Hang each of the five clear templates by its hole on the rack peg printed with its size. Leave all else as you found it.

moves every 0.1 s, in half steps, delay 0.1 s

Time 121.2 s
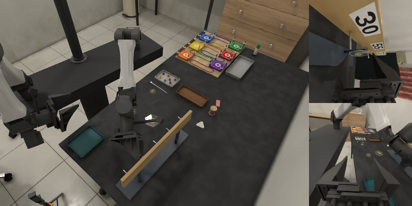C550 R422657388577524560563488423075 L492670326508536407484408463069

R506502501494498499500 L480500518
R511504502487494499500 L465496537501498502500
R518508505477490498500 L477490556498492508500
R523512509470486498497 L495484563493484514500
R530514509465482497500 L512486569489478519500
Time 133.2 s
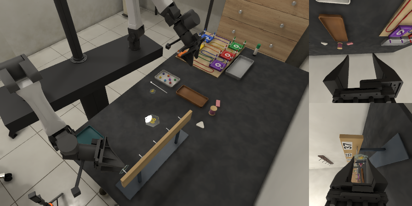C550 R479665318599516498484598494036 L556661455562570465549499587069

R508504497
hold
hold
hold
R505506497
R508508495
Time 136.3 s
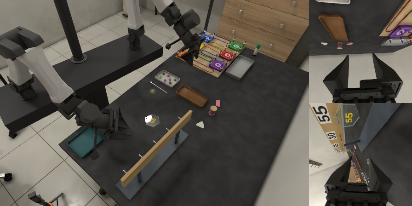C550 R484670357587547515451586513051 L556661455562570465549499587069

R527516611522494534500
R527516614522492534500
R528518616523492535500
R529520617523492535500
R526522617521492536500
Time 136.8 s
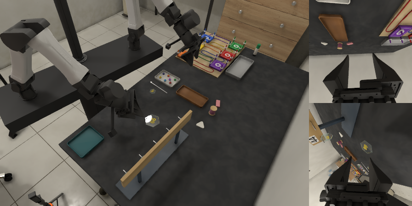C550 R492674387568566533427564523051 L556661455562570465549499587069

R527518614521492536497
R529516615522492538500
R530516616524492537500
R527518618524492537500
R524520618523492535500
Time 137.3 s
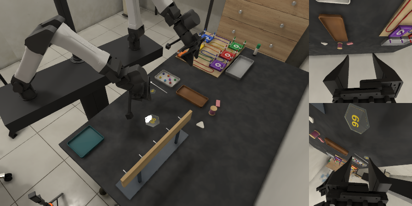C550 R499677411547574548412539527048 L556661455562570465549499587069

R523522612522492534500
R519522602521492532500
R516524590517494530500
R513528575514496525500
R507540555509496518500
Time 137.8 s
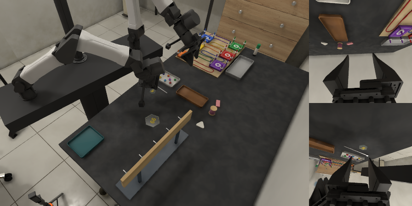C550 R505682435526574562404512525048 L556661455562570465549499587069

R500548533508498512500
R497538517
hold
hold
hold
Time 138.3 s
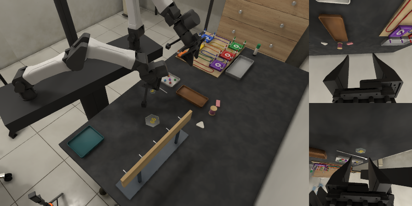C550 R505688438523574563404509525048 L556661455562570465549499587069

R503514501506498501500
R504524499507498500500
R504526502507498500500
R504522502504498499500
R502522506
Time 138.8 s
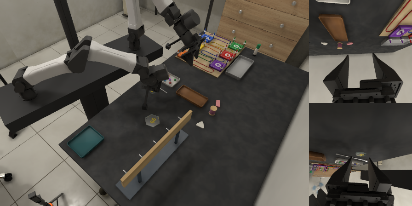C550 R506693438522572566403507524048 L556661455562570465549499587069

R502520506
R502514503
hold
hold
R501510502500500500476
hold
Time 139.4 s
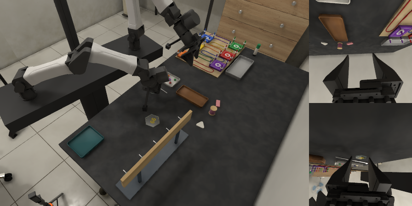C550 R506694439522572566403507524047 L556661455562570465549499587069

R498510501500500500500
R494510502
hold
hold
R494482494497500499490
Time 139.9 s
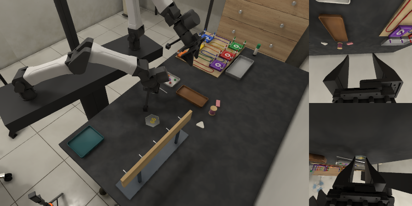C550 R506693439523571567403509524029 L556661455562570465549499587069

R492456484495502496500
R493442459487504487500
R493446438481504474500
R492458419476504468500
R491466413475506466500
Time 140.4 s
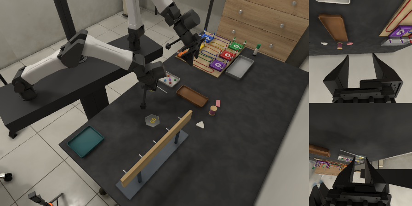C550 R505684430532574560405521525028 L556661455562570465549499587069

R490470411474506464500
R491472410474506464500
R491472413474506464500
R493472412474506464500
R490472411474506464500
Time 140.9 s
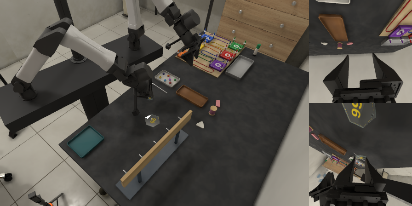C550 R502678410555572542416550522028 L556661455562570465549499587069

R490472411474506464500
R489472409473506465500
R490470408474506464500
R490472408474506464500
R491472410474506464500
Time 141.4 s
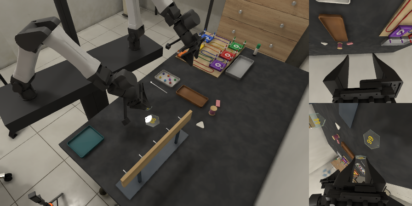C550 R499672387577559524437577512028 L556661455562570465549499587069

R489474409473506465500
R487472411474506464500
R487468411474506464500
R488468412474504464500
R490476423476504468500
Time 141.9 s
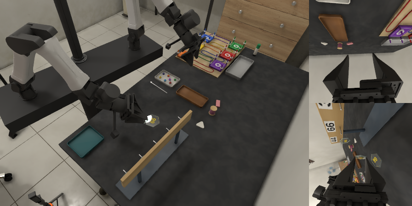C550 R496666365592539509462592496028 L556661455562570465549499587069

R493480431480504473500
R499486441483502478500
R507490448486502483500
R519496456
R526498466497500495500
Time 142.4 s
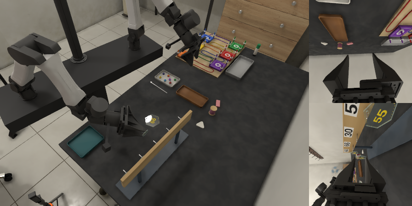C550 R497663351597524502477596485028 L556661455562570465549499587069

R520500480
hold
hold
hold
R508508497
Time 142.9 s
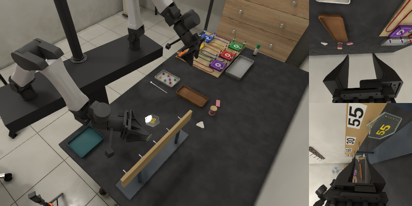C550 R499662348597522502478596485028 L556661455562570465549499587069

R513510491
R517510489
R514508488
hold
R503504498
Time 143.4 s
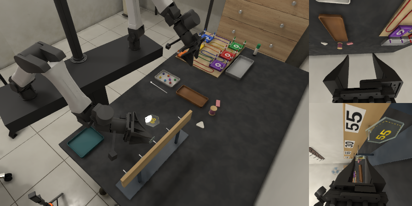C550 R502663346597522502478596485028 L556661455562570465549499587069

hold
hold
R503506498
R507506493
R511504491
R512504490
